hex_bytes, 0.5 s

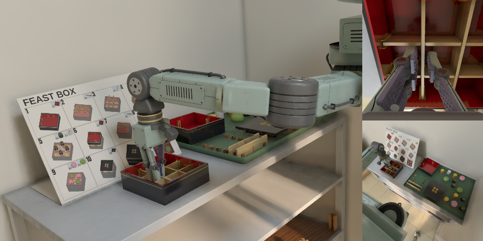R -103 419 966, 0 100 1, 70 -1 71, 14. Base. Camera 458, -3 28 96, 100 10 0

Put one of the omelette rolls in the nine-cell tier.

80A82064E8008008009DD800800800
